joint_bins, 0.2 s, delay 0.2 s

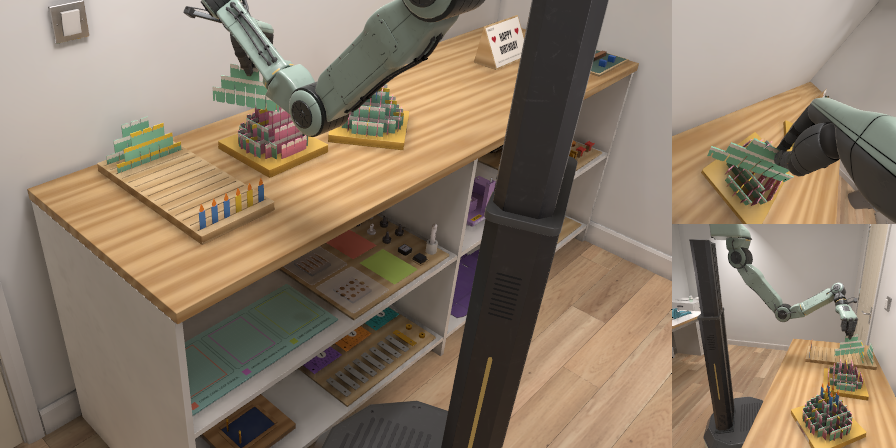R joints 22 35 87 -42 -100 57, 625 -371 257, 2 -13 -99, -8 -99 13, 0, tips 19 48 148, 22 64 150, 8 54 76, -14 51 68. Torso joints 737. Base. Camera -168 1098 914, 29 -78 -56, -93 -37 4

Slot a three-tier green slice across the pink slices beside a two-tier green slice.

136 137 115 123 118 145 1 128 128 128 128 128 128 128 128 128 128 128 128 128 128 128 128
